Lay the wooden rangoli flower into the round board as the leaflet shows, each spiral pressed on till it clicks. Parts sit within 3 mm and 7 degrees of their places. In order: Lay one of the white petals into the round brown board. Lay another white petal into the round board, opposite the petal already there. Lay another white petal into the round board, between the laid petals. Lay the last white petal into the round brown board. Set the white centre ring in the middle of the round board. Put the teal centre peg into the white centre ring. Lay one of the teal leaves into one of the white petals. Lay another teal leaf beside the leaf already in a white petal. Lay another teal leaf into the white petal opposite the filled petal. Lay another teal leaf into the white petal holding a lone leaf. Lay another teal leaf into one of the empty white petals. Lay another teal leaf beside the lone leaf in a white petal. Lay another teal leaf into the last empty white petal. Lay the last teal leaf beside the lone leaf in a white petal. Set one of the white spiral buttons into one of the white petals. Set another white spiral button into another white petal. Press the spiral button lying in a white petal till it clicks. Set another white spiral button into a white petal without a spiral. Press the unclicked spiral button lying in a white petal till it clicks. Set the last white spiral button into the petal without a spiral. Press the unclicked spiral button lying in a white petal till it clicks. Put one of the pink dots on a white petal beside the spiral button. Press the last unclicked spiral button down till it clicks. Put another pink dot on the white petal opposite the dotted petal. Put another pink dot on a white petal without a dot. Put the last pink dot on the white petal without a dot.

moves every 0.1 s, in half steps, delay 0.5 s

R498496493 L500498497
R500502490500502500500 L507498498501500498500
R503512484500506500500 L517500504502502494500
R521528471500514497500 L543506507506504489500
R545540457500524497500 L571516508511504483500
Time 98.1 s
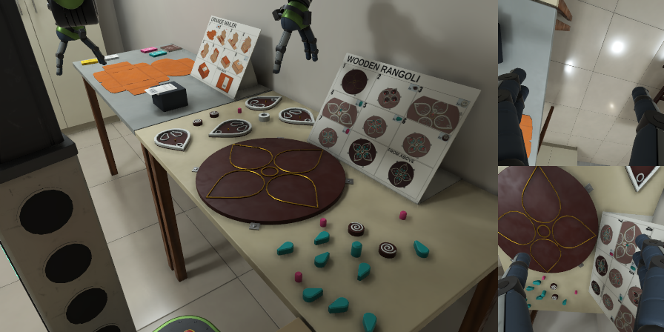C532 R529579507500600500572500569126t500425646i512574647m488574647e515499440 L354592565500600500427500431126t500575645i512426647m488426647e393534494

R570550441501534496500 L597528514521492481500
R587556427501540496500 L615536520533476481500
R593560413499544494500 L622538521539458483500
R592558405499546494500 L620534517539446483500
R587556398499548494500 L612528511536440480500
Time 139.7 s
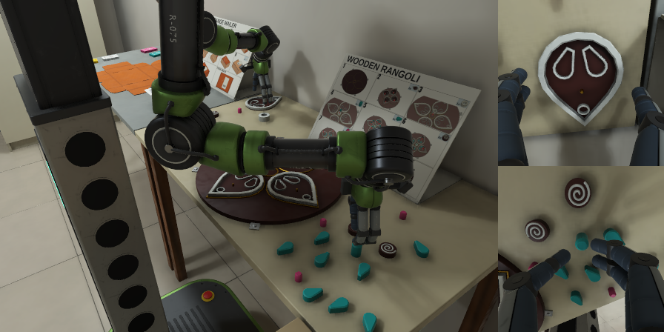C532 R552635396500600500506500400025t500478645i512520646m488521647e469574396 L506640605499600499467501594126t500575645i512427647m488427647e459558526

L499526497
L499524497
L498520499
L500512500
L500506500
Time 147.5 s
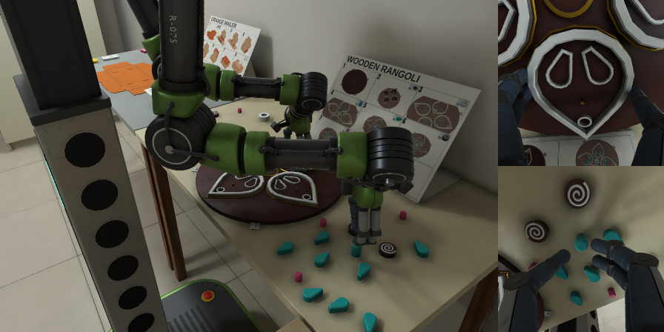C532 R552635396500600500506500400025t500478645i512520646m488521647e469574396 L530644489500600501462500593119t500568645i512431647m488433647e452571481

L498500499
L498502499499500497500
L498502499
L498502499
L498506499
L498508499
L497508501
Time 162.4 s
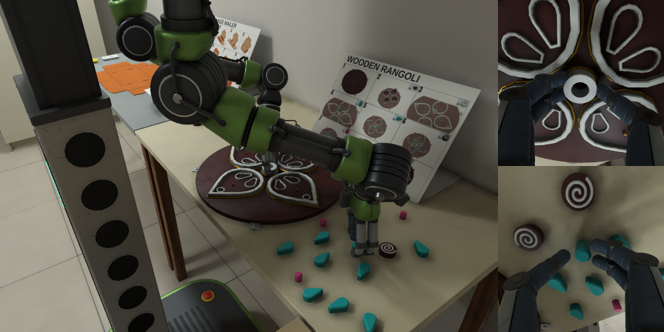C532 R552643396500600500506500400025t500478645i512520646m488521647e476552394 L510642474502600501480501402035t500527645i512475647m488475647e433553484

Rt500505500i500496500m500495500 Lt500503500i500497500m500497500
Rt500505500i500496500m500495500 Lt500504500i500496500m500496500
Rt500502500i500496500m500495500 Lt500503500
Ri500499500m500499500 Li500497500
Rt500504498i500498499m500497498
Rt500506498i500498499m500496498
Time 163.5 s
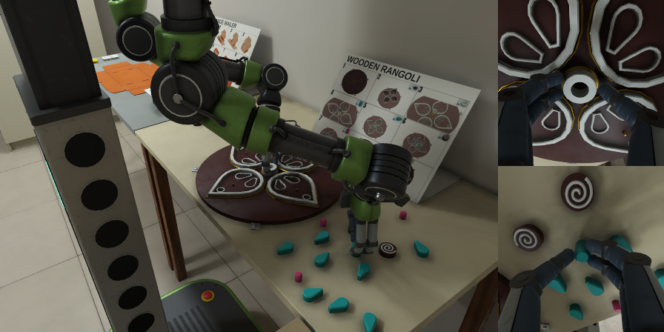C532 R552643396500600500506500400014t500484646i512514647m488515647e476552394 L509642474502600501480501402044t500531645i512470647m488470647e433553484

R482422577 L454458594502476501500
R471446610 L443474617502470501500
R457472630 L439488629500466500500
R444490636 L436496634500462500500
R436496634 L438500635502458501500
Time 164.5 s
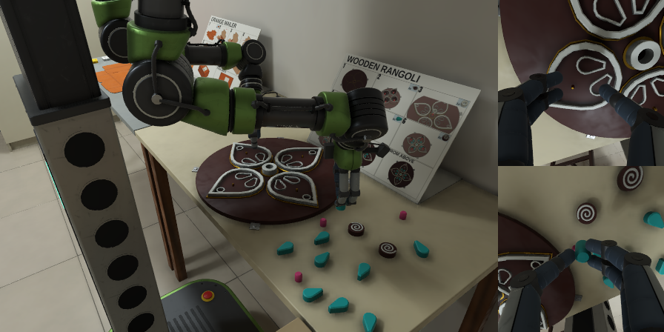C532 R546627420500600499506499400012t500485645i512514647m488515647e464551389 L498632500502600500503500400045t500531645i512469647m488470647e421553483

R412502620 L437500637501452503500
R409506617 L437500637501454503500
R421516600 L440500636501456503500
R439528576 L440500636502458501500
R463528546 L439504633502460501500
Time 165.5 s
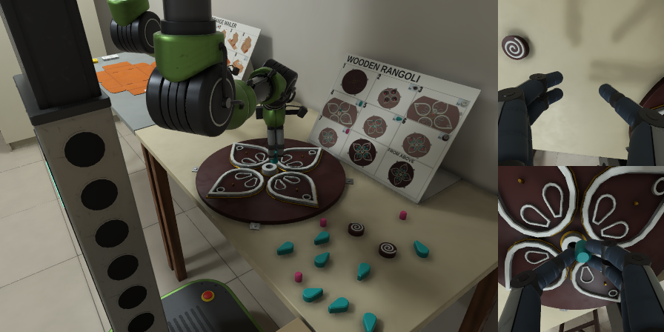C532 R512630472500600499506499400012t500485645i512514647m488515647e480552378 L471633560501600499568499426045t500531645i512469647m488470647e429552497

hold
hold
hold
hold
hold
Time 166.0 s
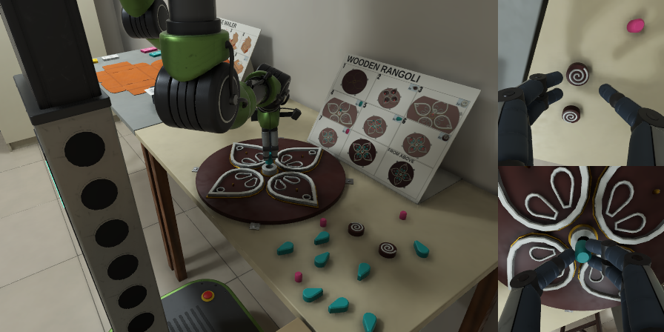C532 R509632475500600500506500400012t500485645i512514647m488515647e481552380 L461638581501600499581499442045t500531645i512469647m488470647e430547515

hold
L500498496
hold
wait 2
R499504497498500499500 Lt500499500i500501500m500501500
R499508497497500496500 Lt500496499i500504499m500503499
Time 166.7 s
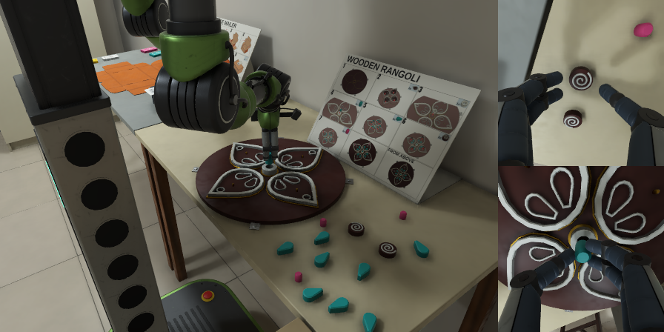C532 R509632475500600500506500400012t500485645i512514647m488515647e481552380 L461640582500600500582500443045t500531645i512469647m488470647e430547516

R499510497 Lt500499500i500501500m500501500
R499510497 Li500501500
R499512497498500499500
R499514497
R499516497
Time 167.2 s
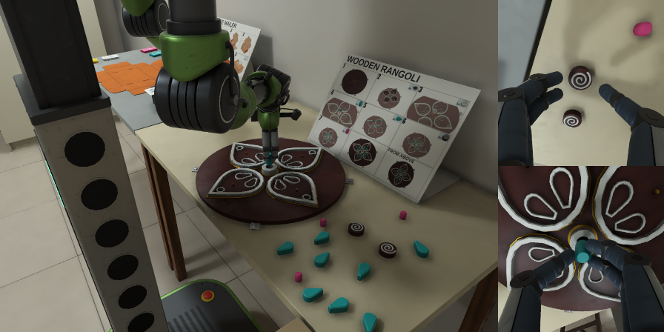C532 R509633475500600500506500400012t500485645i512514647m488515647e481552380 L461640582500600500582500443045t500531645i512470647m488470647e430547516

R499518497
R499518497
R499518497
R499514497
hold
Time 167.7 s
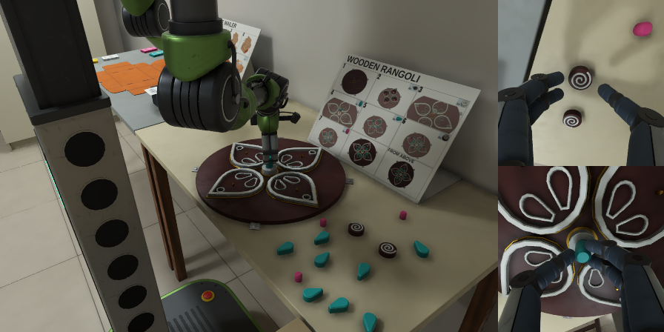C532 R509635475502600498506498400012t500485645i512514647m488515647e482552381 L461640582500600500582500443042t500530645i512471647m488471647e430547516

hold
hold
Rt500503499m500496499
Rt500501500i500499500m500499500
Rt500499500i500501500m500501500
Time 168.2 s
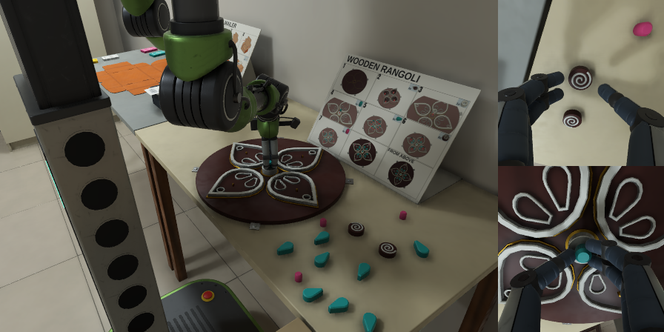C532 R509639475502600498506498400012t500485645i512514647m488515647e482552383 L461640582500600500582500443042t500530645i512471647m488471647e430547516

Rt500498500i500502500m500502500
R500506496t500496500i500504500m500504500
Rt500495500i500505500m500505500
Rt500493501i500506500m500506500
Rt500492501i500506500
Rt500495501m500506501
Rt500499500i500506501
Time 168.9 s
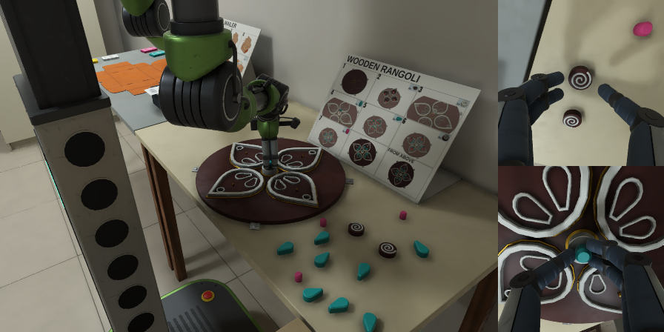C532 R509639475502600498506498400013t500485645i512515647m488516647e482552383 L461640582500600500582500443042t500530645i512471647m488471647e430547516

R498498495m500506502
R499480493
R505462487500502500500t500501500i500503501
R533456461502510501500i500499500m500499500
R565464429502520501500i500497500m500497499
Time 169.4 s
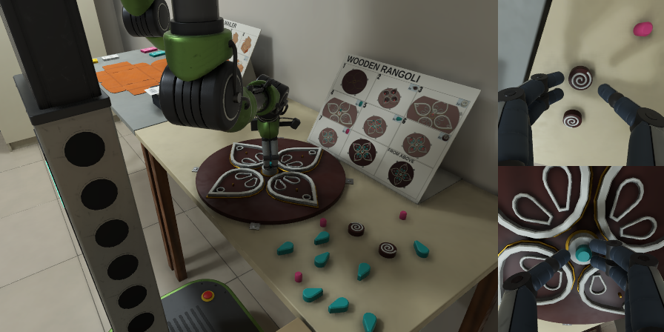C532 R509639475502600498506498400024t500478645i512519646m488519645e482552383 L461640582500600500582500443042t500530645i512471647m488471647e430547516

R590478404500528500500
R602490392500534500500
R606498388500538500500
R607500386501542498500m500499500
R607500386499544497500 L500498500
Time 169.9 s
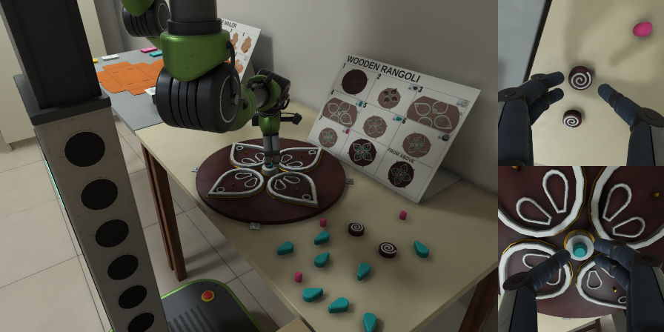C532 R511635473502600498504498400029t500478645i512524647m488524647e481552380 L461640582500600500582500443042t500530645i512471647m488471647e430547516

R607500386498546499500
R607500386498548499500
R607500386498548499500
R610500385499548497500
R610500385498546499500
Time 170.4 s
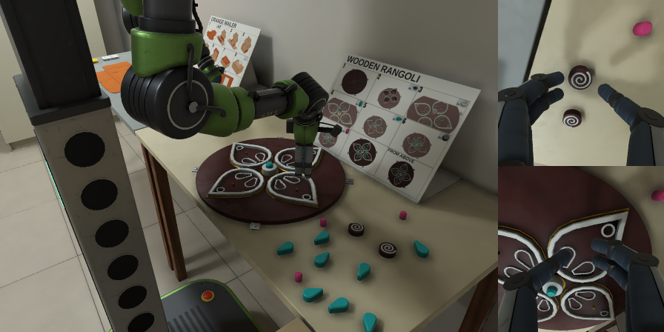C532 R533632450500600499478499402026t500478645i512521647m488521646e469550377 L461640582500600500582500443042t500530645i512471647m488471647e430547516

R610500385498544499500
R607500386498542499500
R606506388498540499500 L499498497
R600516395498536499500
R578530418498526499500
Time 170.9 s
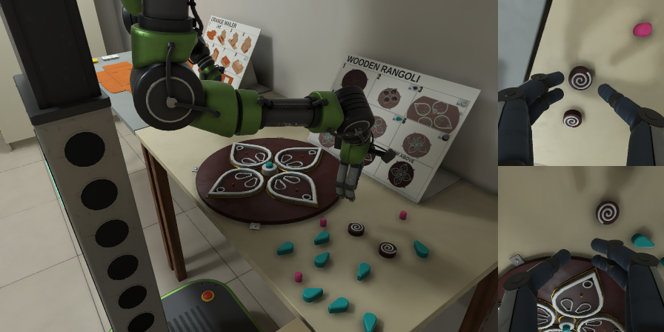C532 R557632426500600500445500416025t500478645i512521647m488521646e468551387 L461640582500600500582500443042t500530645i512471647m488471647e430547516

R549542445498518499500
R525534473498510499500
hold
hold
hold
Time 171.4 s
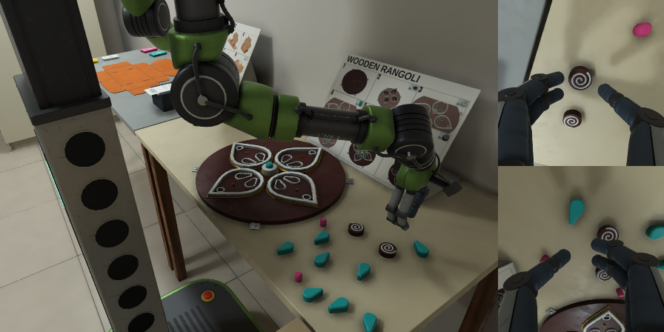C532 R581633402499600501422500438025t500478645i512521647m488521646e484553392 L461640582500600500582500443042t500530645i512471647m488471647e430547516

hold
hold
hold
R501500498
hold
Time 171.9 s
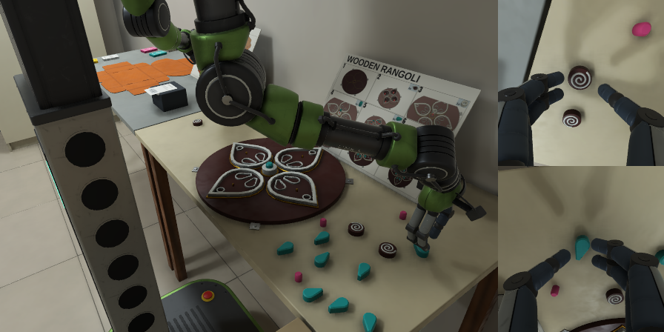C532 R587639395500600500417500445025t500478645i512521647m488521646e492553392 L461640582500600500582500443042t500530645i512471647m488471647e430547516

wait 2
R498508499500502500500t500499500i500501500m500501500
R497518496501504498500
R497524496501504498500
R497526496500504500500
R498524499
R500522500
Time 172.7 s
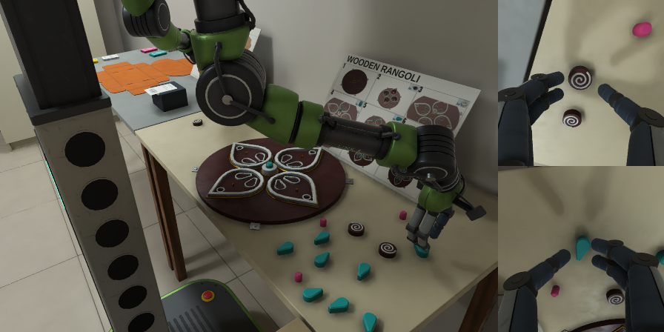C532 R588639395500600500417500445025t500478645i512521647m488521646e493553392 L461640582500600500582500443042t500530645i512471647m488471647e430547516

R498516499
hold
R498504499
hold
hold
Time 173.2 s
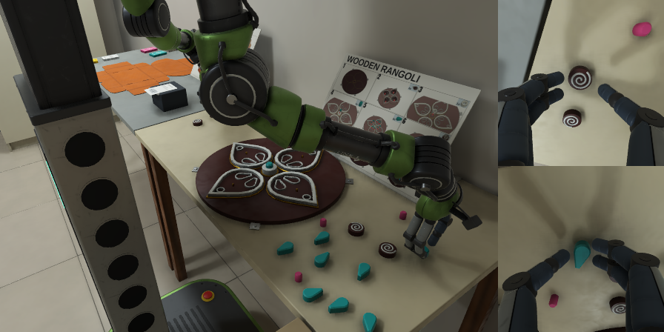C532 R587645394500600500415500447027t500477645i512522647m488522646e494553391 L461640582500600500582500443042t500530645i512471647m488471647e430547516

hold
Rt500505500i500495500m500496500
hold
Ri500495500m500496500
Rt500505500i500495500m500496500
Rt500505500i500495500m500496500
Rt500499500i500495500m500495500
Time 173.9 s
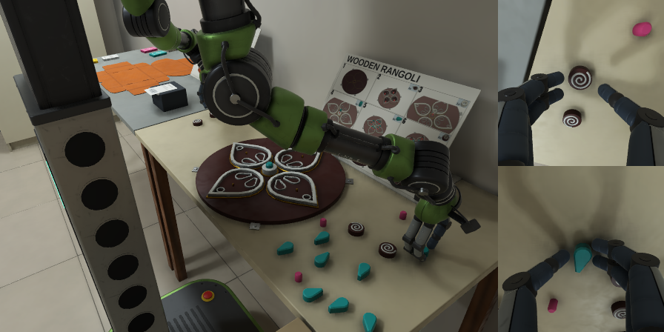C532 R587646395500600500415500447027t500477645i512522647m488522646e495552391 L461640582500600500582500443042t500530645i512471647m488471647e430547516

Rt500502499i500498499m500499499
Rt500505498i500497498m500497499
R499488497m500499499
R499468497t500506498i500497499m500497499
R488444509501496498500
R469422531500486500500i500496499m500496499
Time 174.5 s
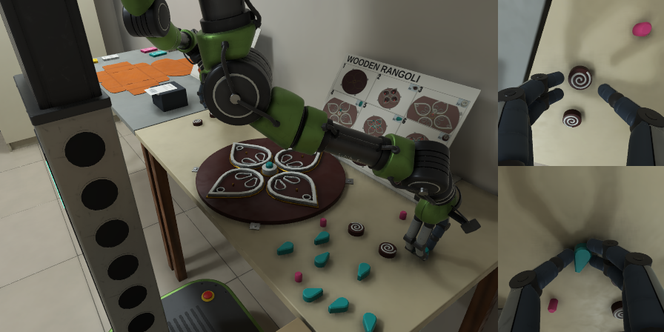C532 R587646395500600500415500447016t500483646i512516647m488517647e495552391 L461640582500600500582500443042t500530645i512471647m488471647e430547516

R445424557500478500500t500504499
R422446582500470500500
R406472599500466500500
R398490608502460501500
R397496610502458501500
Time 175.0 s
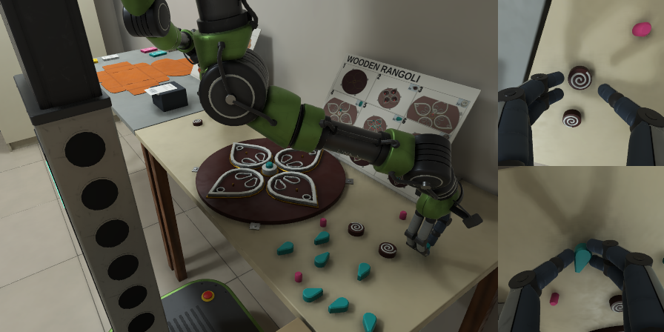C532 R587642395500600500416500446015t500484645i512515647m488517647e493553392 L461640582500600500582500443042t500530645i512471647m488471647e430547516

R397500610502456501500
R398500608502456501500
R398502608502456501500
R397502610502458501500
R397500610503460502500
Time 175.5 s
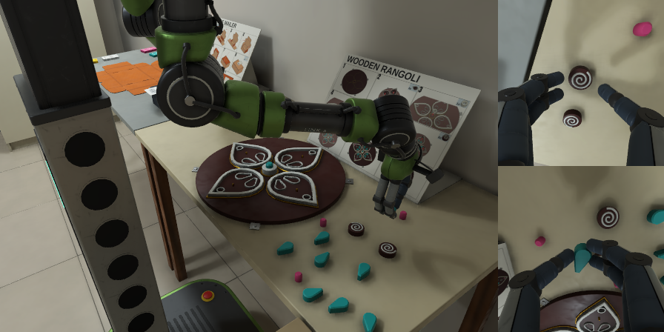C532 R573631410501600499427500431015t500484645i512515647m488517647e475552391 L461640582500600500582500443042t500530645i512471647m488471647e430547516

R396504607503462502500
R399508606503464502500
R414520592503470502500
R437532568503478502500
R462534539502486501500
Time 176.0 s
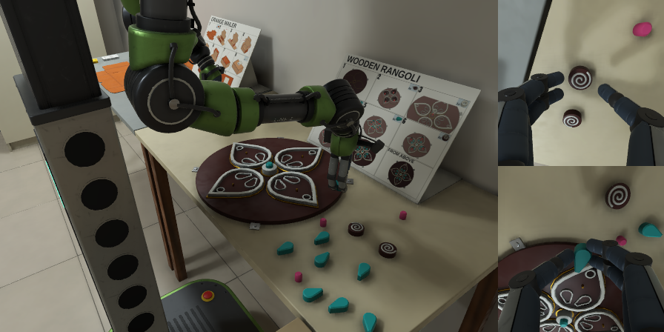C532 R548631437501600499457499410015t500484645i512515647m488517647e467551382 L461640582500600500582500443042t500530645i512471647m488471647e430547516

R481524517
R493510505502498501500
hold
hold
hold
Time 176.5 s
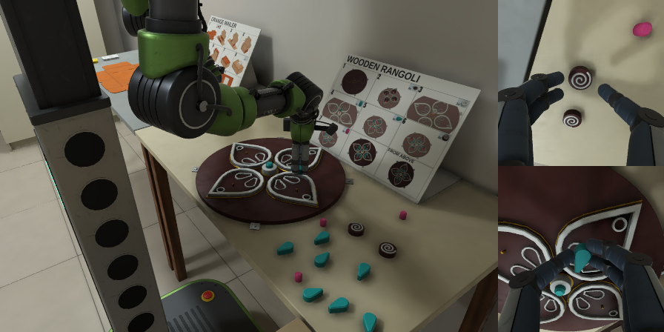C532 R528634459501600499481500402015t500484645i512515647m488517647e474551377 L461640582500600500582500443042t500530645i512471647m488471647e430547516

R500506500499498502500
R500514500
R500518500499496502500
R501520498
R501518498
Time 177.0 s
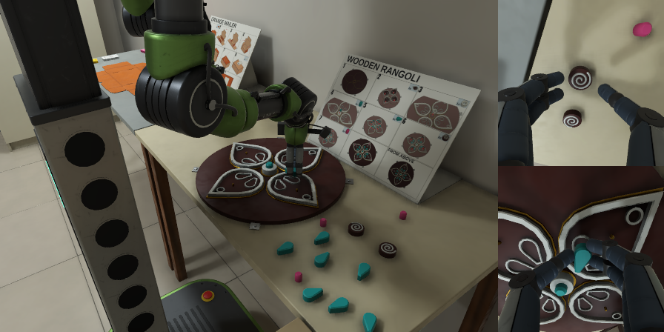C532 R526637461500600500483500401015t500484645i512515647m488517647e475551378 L461640582500600500582500443042t500530645i512471647m488471647e430547516

R500514500
R498510499
hold
hold
R499502497
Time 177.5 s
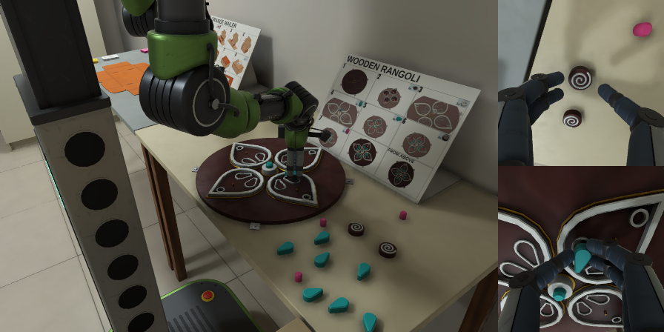C532 R526640461499600499485499401015t500484645i512515647m488517647e476552380 L461640582500600500582500443042t500530645i512471647m488471647e430547516

hold
hold
Rt500503499i500498499m500497499
Rt500501500i500499500m500499500
Rt500499500i500501500m500501500
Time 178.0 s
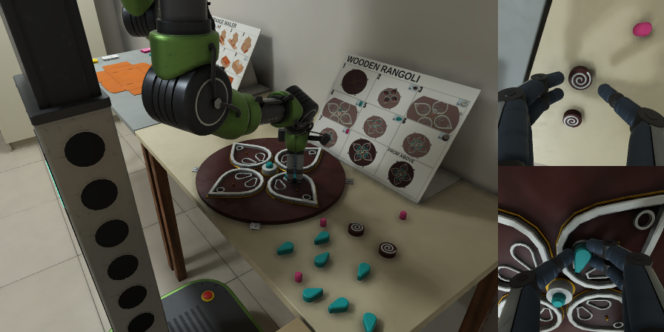C532 R526642461499600499485499401015t500484645i512515647m488517647e477552380 L461640582500600500582500443042t500530645i512471647m488471647e430547516

Rt500498500i500502500m500502500
Rt500497500i500504500m500504500
hold
Rt500497500
Rt500496500m500501500
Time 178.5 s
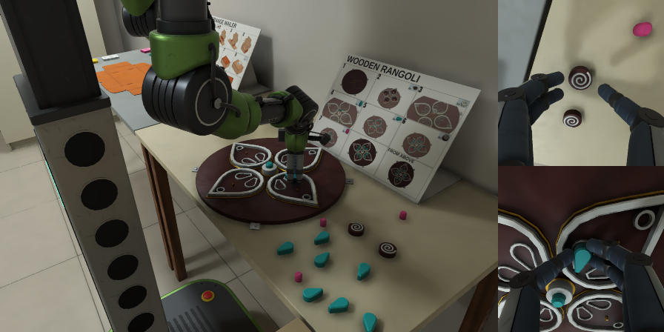C532 R526642461499600499485499401016t500483646i512515646m488517647e477552381 L461640582500600500582500443042t500530645i512471647m488471647e430547516

R499496497m500499500
R499478497t500496501m500499500
R504458493t500496501
R533448470500502500500t500499500i500501500
R564452439500506500500
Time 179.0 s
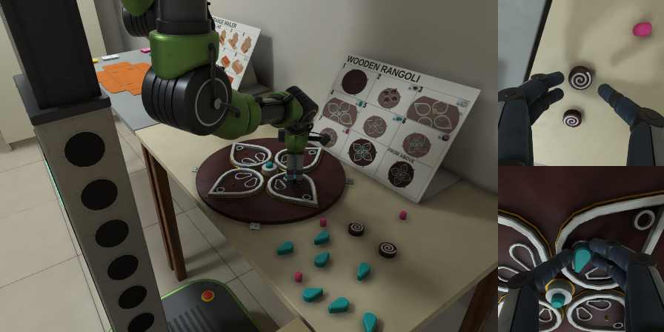C532 R526642461499600499485499401020t500482645i512519646m488520647e477552380 L461640582500600500582500443042t500530645i512471647m488471647e430547516

R584468407500508500500t500501500
R587484386500508500500
R578496369500506500500
R561500358498506499500
R543500350498506499500
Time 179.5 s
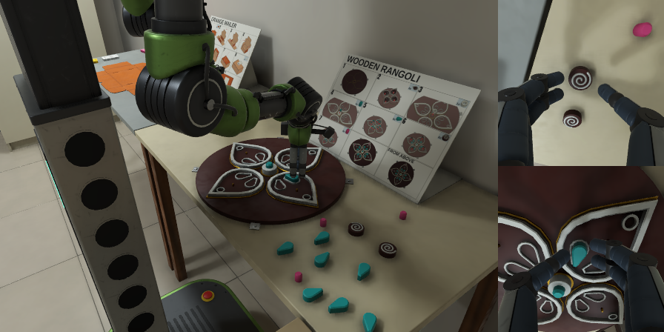C532 R529635458499600499485499401024t500478645i512519647m488520647e475551379 L461640582500600500582500443042t500530645i512471647m488471647e430547516

R524500346498506499500
R512500344498506499500
R501500342
R489500345498504499500
R474502346498506499500
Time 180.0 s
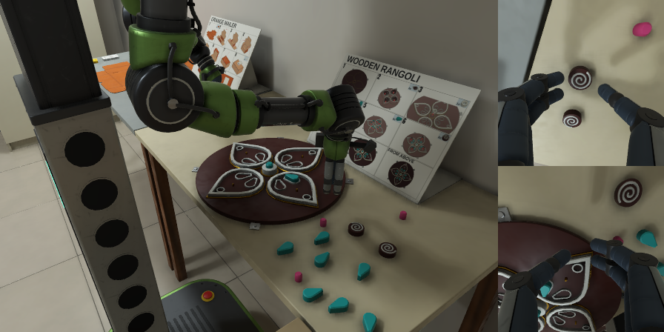C532 R546632432499600500479500402024t500479645i512520647m488520647e467551384 L461640582500600500582500443042t500530645i512471647m488471647e430547516

R451502354
R430502362497506501500
R404506384497506501500
R391514409497506501500
R406528443
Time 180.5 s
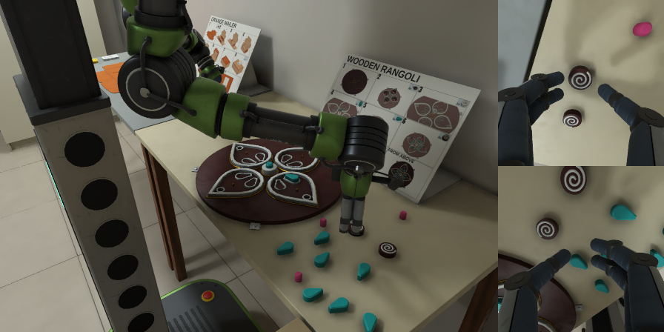C532 R548632398500600501475501403024t500479646i512520647m488520647e463550396 L461640582500600500582500443042t500530645i512471647m488471647e430547516

R433540469
R464534487498502503500
hold
R496506495
hold
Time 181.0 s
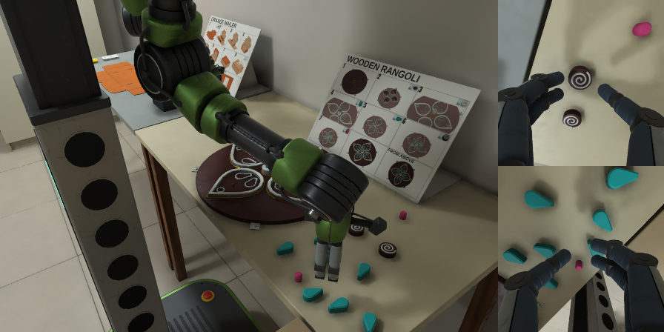C532 R530634371501600501471501404024t500479646i512520647m488520647e466549410 L461640582500600500582500443042t500530645i512471647m488471647e430547516

hold
hold
hold
R499500497
hold
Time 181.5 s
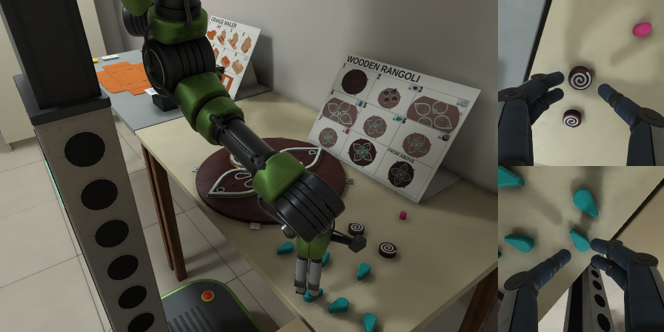C532 R524639369500600500470500405024t500479646i512520647m488520647e468549413 L461640582500600500582500443042t500530645i512471647m488471647e430547516

hold
R497510496500504500500t500498500i500502500m500503500
R497520496500506500500
R498526499501506498500
R498528499501506498500m500501500
R498526499
R499522497
R499516497
R499510497
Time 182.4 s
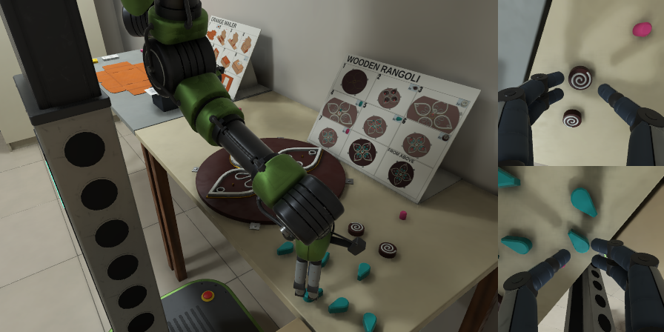C532 R524640369500600500469500405025t500478646i512521647m488521647e469549413 L461640582500600500582500443042t500530645i512471647m488471647e430547516

hold
hold
hold
Rt500504500i500496500m500496500
Rt500505500i500495500m500495500
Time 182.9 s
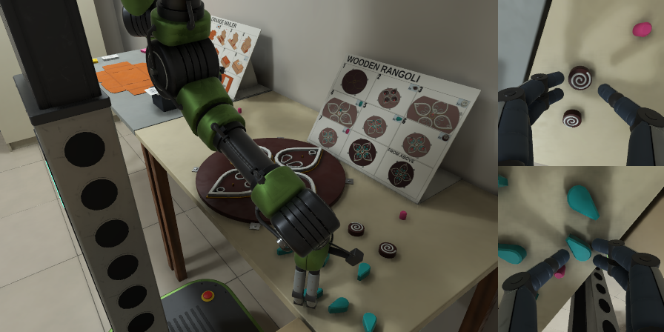C532 R524646369500600501466501406028t500477646i512522647m488522647e470550412 L461640582500600500582500443042t500530645i512471647m488471647e430547516

Rt500505500i500495500m500495500
Rt500505500i500495500m500495500
Rt500505500i500495500m500495500
Rt500501500i500495500m500495500
Rt500503499i500498499m500498499
Rt500505497i500497498m500497498
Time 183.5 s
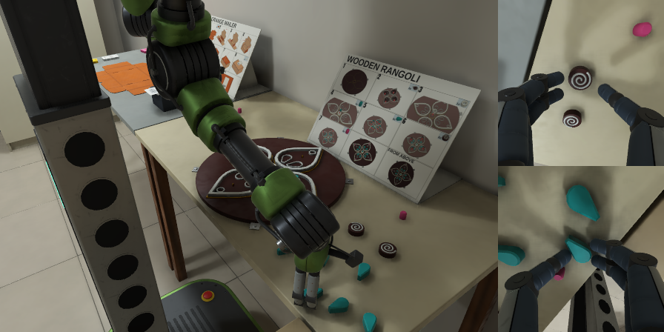C532 R524646369500600500466500406021t500480646i512519647m488519647e470550411 L461640582500600500582500443042t500530645i512471647m488471647e430547516

R498498499
R499480497t500506498i500496499m500496499
R503458499500496500500i500495499
R518432508500482500500
R538418526500464500500
